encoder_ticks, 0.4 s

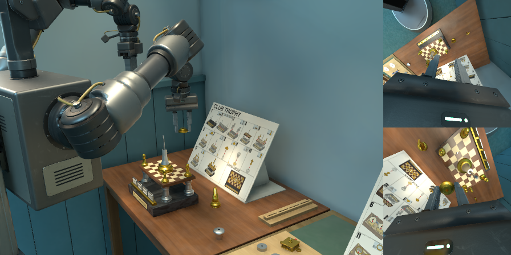R joints 114 -9 -116 67 -71 33 113, 575 13 257, 1 0 -100, -80 60 -1, 34. L joints 143 18 -126 94 -73 49 100, 510 199 442, 0 0 -100, 84 54 0, 37. Torso joints 733. Base. Camera -320 -974 674, 66 69 -30, 71 -70 -4
3344,1947,723,2811,1242,2422,3335,34,3680,2254,619,3116,1222,2605,3181,37,733,0,0,2048

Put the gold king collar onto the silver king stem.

3367,1940,807,2929,1224,2390,3668,0,3680,2250,618,3111,1221,2607,3179,37,733,0,0,2048
